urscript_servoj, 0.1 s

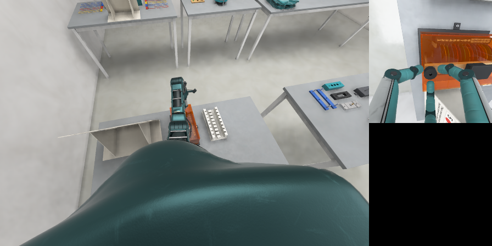R joints 13 36 64 -10 -72 -160, 585 -129 951, -14 10 -98, -83 53 17, 36, tips 0 -26 152, 23 13 152, -23 13 152. Torso joints 799. Base. Camera 91 -17 1674, 44 -13 -89, -28 -96 0
servoj([0.2328, 0.6282, 1.1257, -0.1729, -1.2579, -2.7911])
rq_move(192)
set_thumb([0.000, -0.026, 0.152])
set_index([0.023, 0.013, 0.152])
set_middle([-0.023, 0.013, 0.152])
set_torso([0.799])
set_base([0.000, 0.000, 0.0000])

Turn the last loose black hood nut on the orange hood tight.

servoj([0.2325, 0.6283, 1.1254, -0.1738, -1.2584, -2.7897])
rq_move(204)
set_thumb([0.000, -0.022, 0.152])
set_index([0.019, 0.011, 0.152])
set_middle([-0.019, 0.011, 0.152])
